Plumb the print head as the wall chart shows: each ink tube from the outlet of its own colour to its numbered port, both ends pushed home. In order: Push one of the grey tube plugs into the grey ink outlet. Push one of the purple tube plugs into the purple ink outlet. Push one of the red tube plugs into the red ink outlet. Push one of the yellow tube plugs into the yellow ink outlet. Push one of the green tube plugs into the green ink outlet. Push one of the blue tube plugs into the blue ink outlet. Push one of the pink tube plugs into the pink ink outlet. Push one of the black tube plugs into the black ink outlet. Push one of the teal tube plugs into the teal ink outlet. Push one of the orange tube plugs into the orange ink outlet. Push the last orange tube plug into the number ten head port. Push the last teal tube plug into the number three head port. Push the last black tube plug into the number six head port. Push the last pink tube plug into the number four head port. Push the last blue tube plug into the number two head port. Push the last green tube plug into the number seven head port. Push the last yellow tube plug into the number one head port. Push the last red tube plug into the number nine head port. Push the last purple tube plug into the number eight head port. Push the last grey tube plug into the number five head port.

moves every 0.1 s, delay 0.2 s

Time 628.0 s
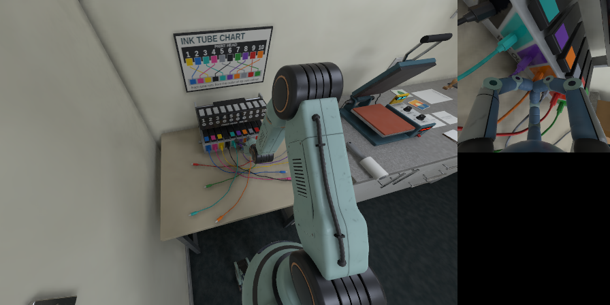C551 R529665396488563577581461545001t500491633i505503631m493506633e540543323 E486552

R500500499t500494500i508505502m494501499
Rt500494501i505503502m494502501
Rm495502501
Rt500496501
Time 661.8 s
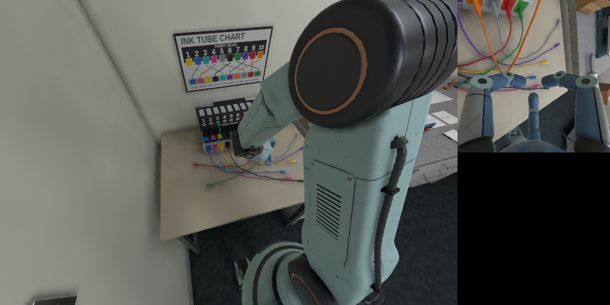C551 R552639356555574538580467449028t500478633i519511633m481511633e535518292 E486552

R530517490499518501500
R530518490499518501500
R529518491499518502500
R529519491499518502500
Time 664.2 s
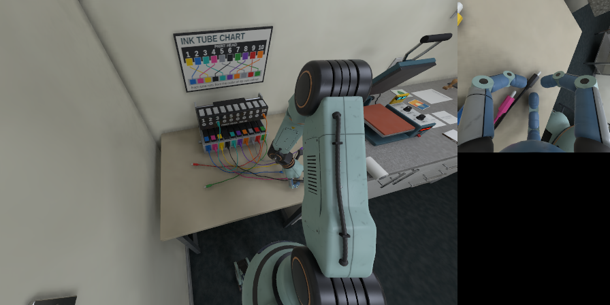C551 R591673343560579487521469407026t500479633i518510633m482511633e551543323 E486552

hold
R500504499500500500500m500499500
Rm500498500
Rt500498502
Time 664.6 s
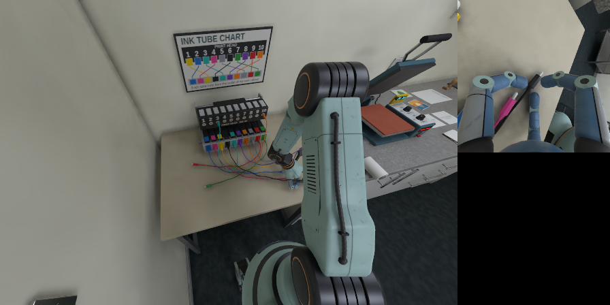C551 R591674343560579488520470407025t500481632i518510633m483512632e551543324 E486552

Rt500504501i496498500m503496501
hold
Rt500505500i496497500m503497500
Rt500504500i496497500m503496500
Rt500504500i496497500m503496500
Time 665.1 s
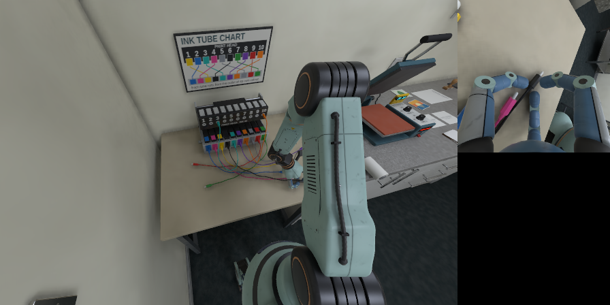C551 R591674343560579488520470407017t500484632i515509633m487509633e552543324 E486552

Rt500504501i495498500m503496501
Rt500504501i495498500m503497501
Rt500504500i495498500m503496500
Rt500502498i496498497m503497497
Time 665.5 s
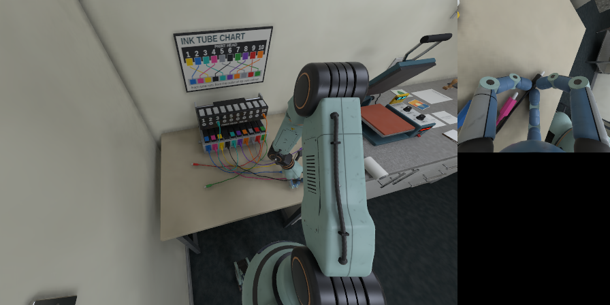C551 R591674343560579487520470407008t500489633i511506633m490507633e551543324 E486552

R501503500i495497495m504496495
hold
Rt500503497i496498497m504496496
Ri498499500
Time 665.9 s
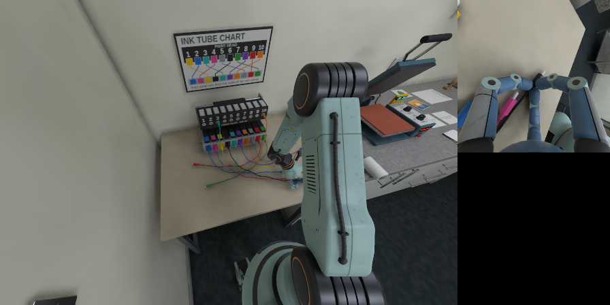C551 R591674343560579487520469407006t500489632i509505631m491507633e551543324 E486552

hold
Rt500503498m504495496
hold
R501499500
R501496500
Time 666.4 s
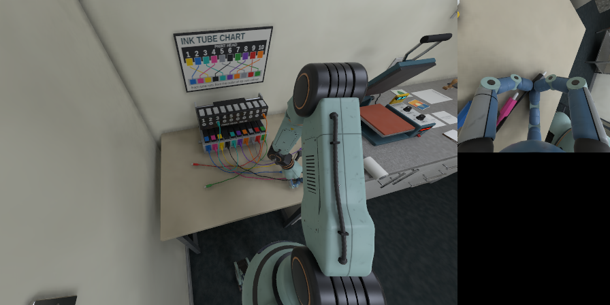C551 R591674343560579487520469407005t500489632i508505630m491507632e551543324 E486552

R500492500t500504497i498499500m505495495
R500489500t500505497i497498499m506494495
R500485500i494497496m507495495
R500483500t500506496i493496495m508494494
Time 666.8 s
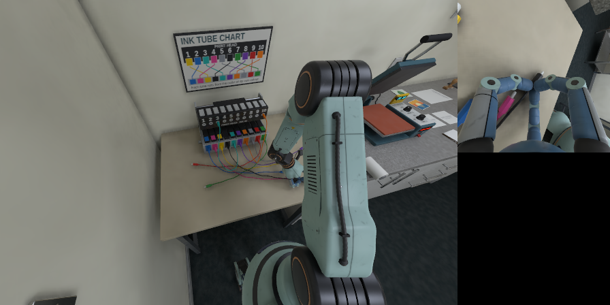C551 R591671343560579487520469407004t500489632i508504631m491506632e551541322 E486552

R500483500t500507496i493496495m509494494
R500485500t500507496i494497496m509494493
R500491500
hold
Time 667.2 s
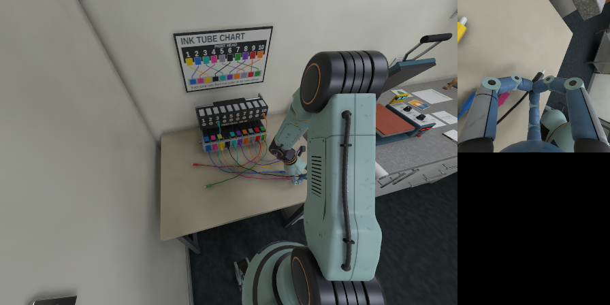C551 R591664343560579487521470407001t500490632i505503629m492506632e551535317 E486552

hold
R498491502500499500500
R495481504499497500500
R490476507499493499500
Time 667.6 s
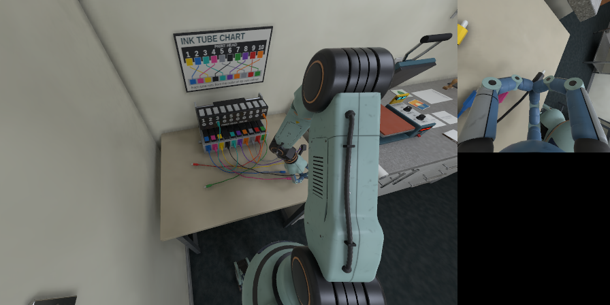C551 R591660344560579488522469407001t500491632i505503630m492506632e551534316 E486552

R486475511499489499500
R483476513499485499500
R482479513499483499500
R482481513499483498500
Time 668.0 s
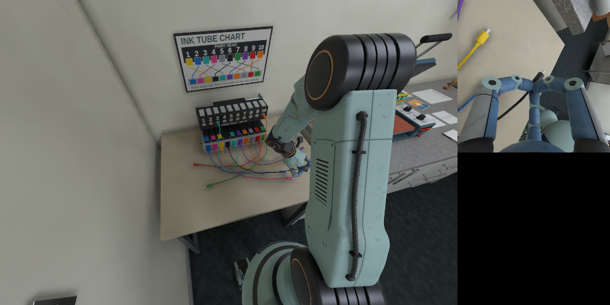C551 R585651348562578496535468412001t500491632i505503630m492506632e547527308 E486552

R481482514499482498500
R481483515498481498500
R481484515499482498500
R480484515499482499500
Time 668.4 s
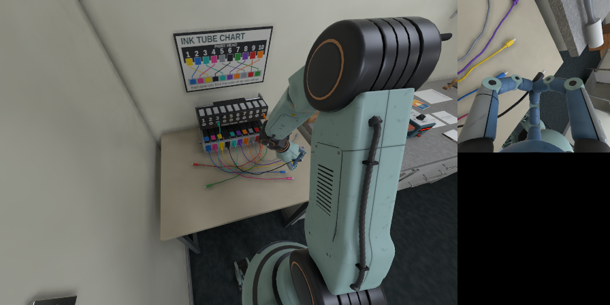C551 R576642355563576514559464428001t500491632i505503630m492506632e544522302 E486552

R480485514499482499500
R480486515500482498500
R479487516500481498500
R478488516500481498500
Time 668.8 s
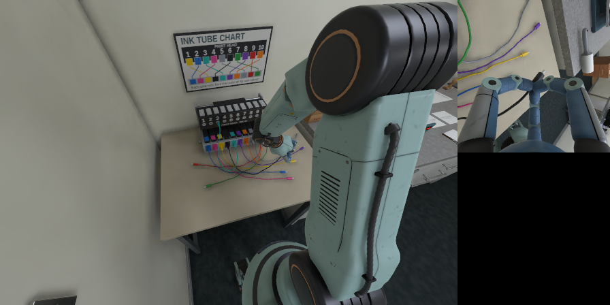C551 R568636362560575528574462444001t500491632i505503630m492506632e542519296 E486552

R478489515500482498500t500507495i493496495m510493492
R478491516500482499500i494496496m510493493
R478492516500482499500
R477494516500481498500
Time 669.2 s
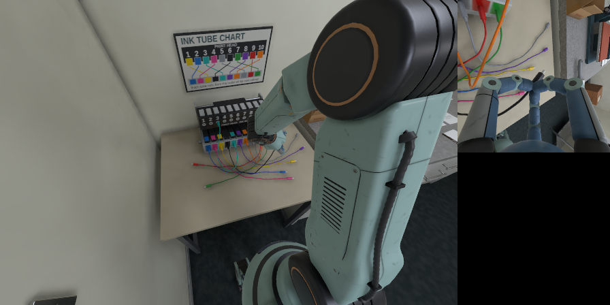C551 R557631370550573546586460470001t500490632i505503630m492506632e540517292 E486552

R476495517501481498500
R476496517501482499500t500508495i493496495m510493492
R477498516501482499500
R477500516501481499500t500509494i491495493m512492490
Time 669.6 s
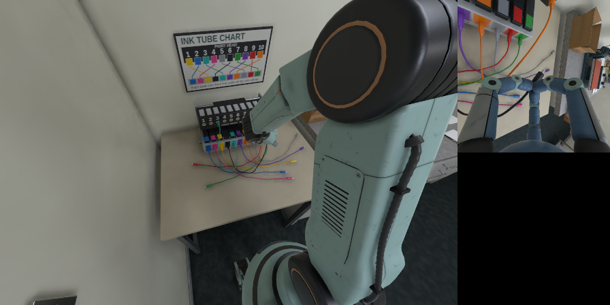C551 R548629377539572557590457491001t500490632i505503630m492506632e540516290 E486552

R477502516501481499500t500510493i490494492m513491489
R476503517501481499500t500511492i489494491m514490488
R477504517501482499500
R478504517501482499500
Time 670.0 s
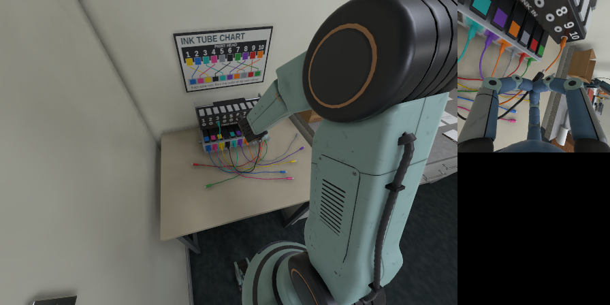C551 R535630385521570568587455520001t500491632i505503630m492506633e539518292 E486552

R478504517501482499500
R478504518502482499500
R479505519502484500500
R481505520501488500500
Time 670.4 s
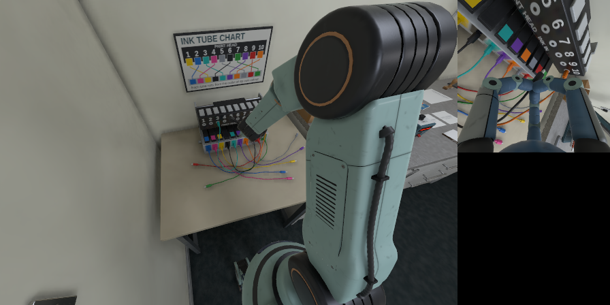C551 R526631392506569572579453539001t500491632i505503630m492506633e538520297 E486552

R484505521501491500500
R488505518t500509494i491495494m512491490
R493504514500498500500t500510493i490494492m514491489
R496501508i491495493m512491489
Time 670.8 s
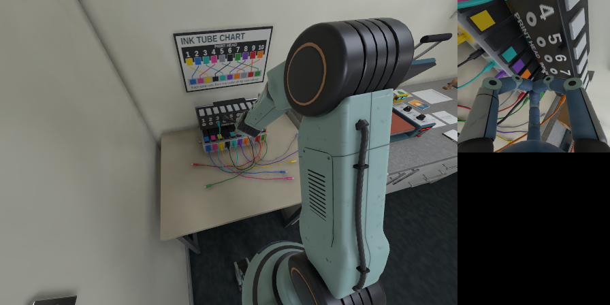C551 R519634401496568573573452549001t500491633i505503630m492506633e537524303 E486552

R499500503t500508494i493496494m511493491
hold
hold
hold
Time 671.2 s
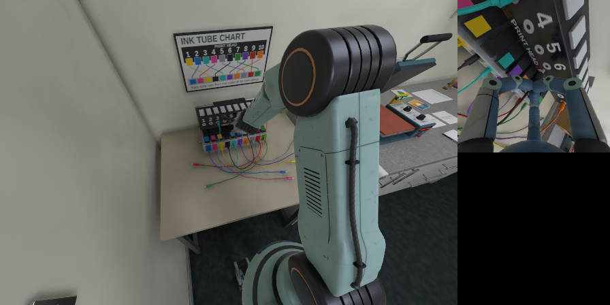C551 R518634403496568573573452549001t500491633i505503630m492506633e536526304 E486552

R499500503
R498500506501501500500
R498501507
R498501507
R498500507
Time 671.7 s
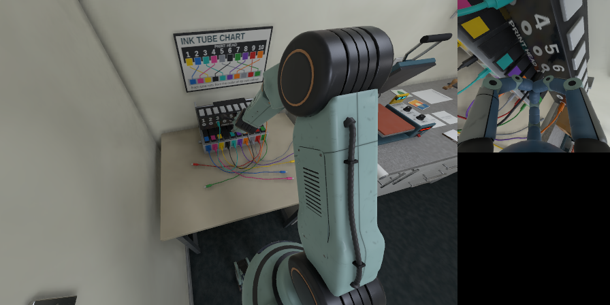C551 R517634404497568574573452548001t500491633i505503630m492506633e536527306 E486552

R498499508t500509494i492495494m511492491
R498500509t500510493i491495493m513491489
R498500511t500511492i489494492m514491488
R498500512i489494491m515490487
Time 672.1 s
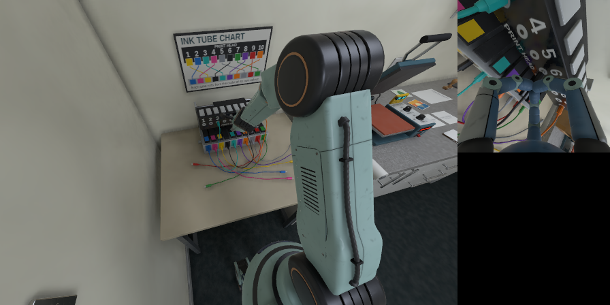C551 R517635407497568573573452548001t500491633i505503630m492506633e535528307 E486552

R498501511
R498500510
hold
R499500506
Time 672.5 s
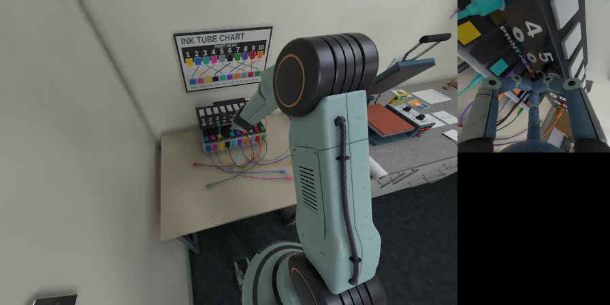C551 R516634409496568573573452548001t500490632i505502630m492505633e535529309 E486552

R500500502
R500500500
R501500499
R501500498
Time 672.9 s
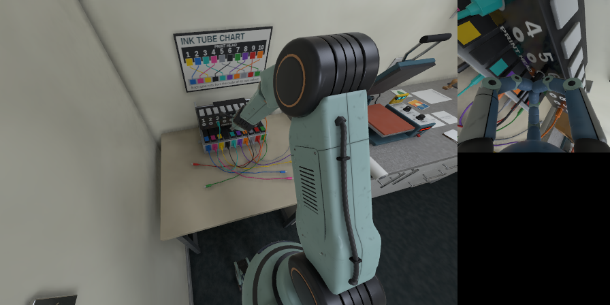C551 R517634408496568573573452548001t500490633i505502630m492505633e535528307 E486552

Rt500510493i491495493m513492489
Rt500509494i492496494m511492490
Rt500510493i491495493m513492489
Rt500511492i489494491m514491487
Rt500512492m515490487
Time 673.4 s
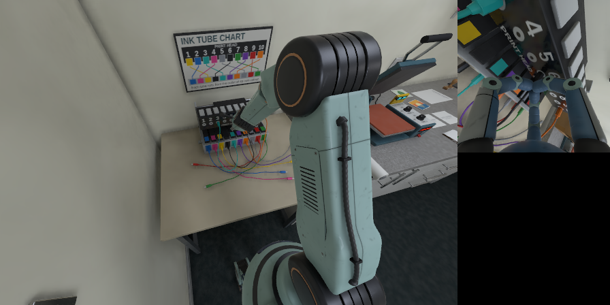C551 R517634408497568574573451548000t500491633i505503631m492506634e535528307 E486552

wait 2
Rt500510492i490494492m513491488
Rt500504495i497498496m506495493
Rt500497498i505503500m498500497
Rt500495499i508504502m495502499
Rt500494501i507505503m494502500
Rt500496501i505503502
Rm498500501
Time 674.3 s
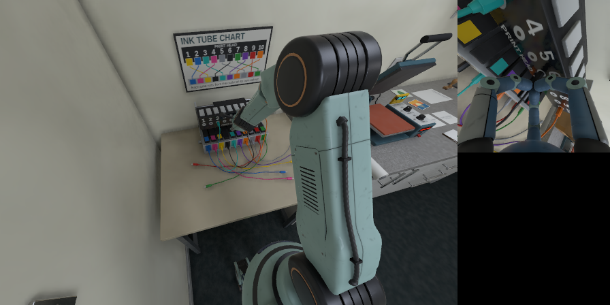C551 R517634407497568574573452548010t500487632i511506632m489507632e535528307 E486552

Ri501500500
hold
Rt500501500m501500500
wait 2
R501493496t500498500i501501500m498501500
R502486492t500494500i505503500m495503500
R506481484500501501500
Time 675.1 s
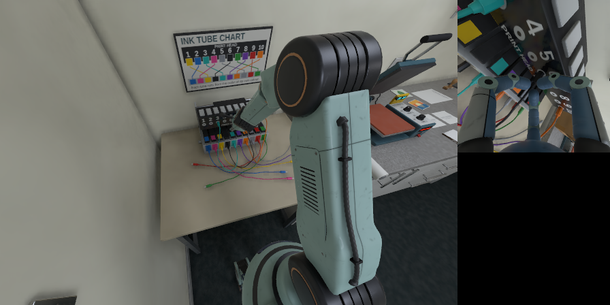C551 R517633407497568574573451548014t500485633i513507633m487507633e536527306 E486552

R511483477499503501500t500495500m496503500
R517488471498509501500t500497500i503502500m497502500
R522495466498514501500
R524501465498516501500
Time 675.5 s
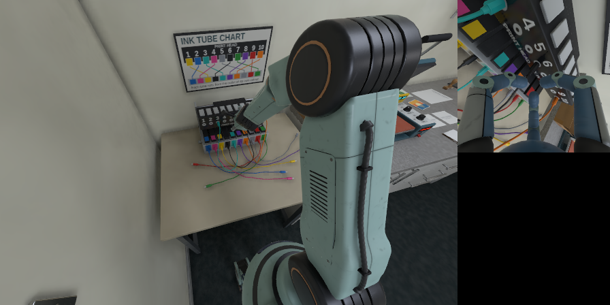C551 R522626397500568573577453544026t500479633i518510633m482511633e538520296 E486552

R525505466498518501500
R525507468497518502500
R525509468497518502500
R525510469498518502500
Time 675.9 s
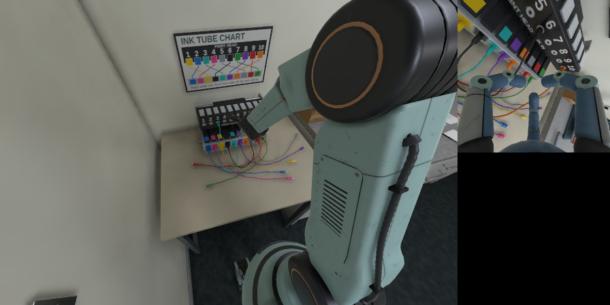C551 R532627384514570570586456527028t500478633i519511633m481511633e540516289 E486552

R526512469498518502500
R526513470498518502500
R526515472499518502500
R527519473499518502500
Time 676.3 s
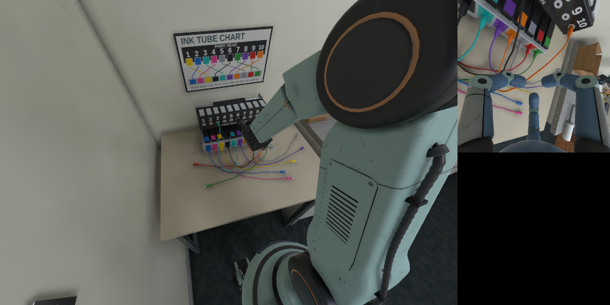C551 R545633368531573561592460502028t500478633i519511633m481511633e541514286 E486552

R527521475498518502500
R526523477499518502500
R526526479499518503500
R526529481499518503500
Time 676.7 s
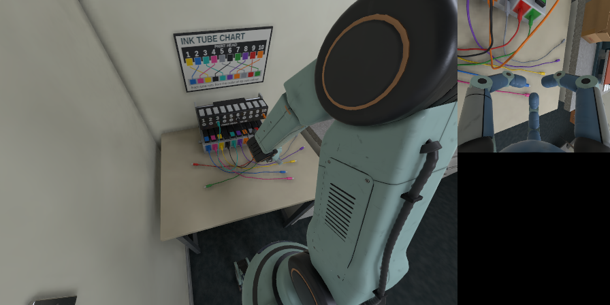C551 R557641357543575550590464477028t500478633i519511633m481511633e540516290 E486552

R524529484500517503500
R522529486500516502500
R520528488500515502500
R517527490500511502500
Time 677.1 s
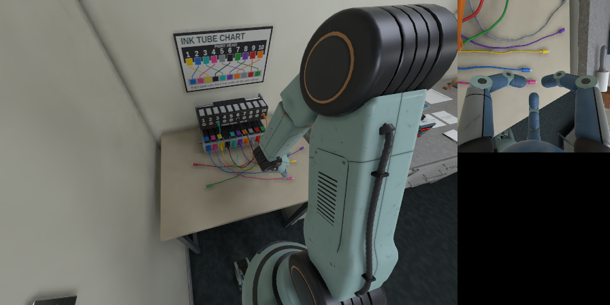C551 R568654349551578537583467455028t500478633i519511633m481511633e541523302 E486552

R514524493500507501500
R509519497500504500500
R505514499500503500500
R502507500
